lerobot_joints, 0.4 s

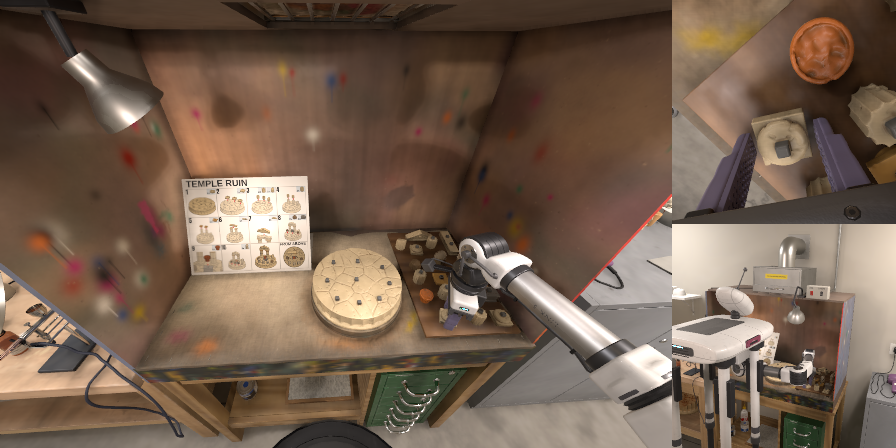R joints 100 94 -89 115 -86 90 129, 567 -304 898, -1 0 -100, 91 -41 -1, 49. Torso joints 618. Base. Head -2 36. Camera 257 -3 1425, 80 -3 -59, -4 -100 0
{"j1.pos": 100.1, "j2.pos": 93.7, "j3.pos": -88.9, "j4.pos": 114.5, "j5.pos": -86.1, "j6.pos": 90.0, "j7.pos": 128.8, "grip.pos": 44, "t1.pos": 618.3, "forward.pos": 0.0, "left.pos": 0.0, "turn_left.pos": 0.0, "pan.pos": -2.2, "tilt.pos": 36.5}

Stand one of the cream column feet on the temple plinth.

{"j1.pos": 100.2, "j2.pos": 93.7, "j3.pos": -88.9, "j4.pos": 114.6, "j5.pos": -86.2, "j6.pos": 89.9, "j7.pos": 128.8, "grip.pos": 8, "t1.pos": 618.8, "forward.pos": 0.0, "left.pos": 0.0, "turn_left.pos": 0.0, "pan.pos": -2.2, "tilt.pos": 36.5}
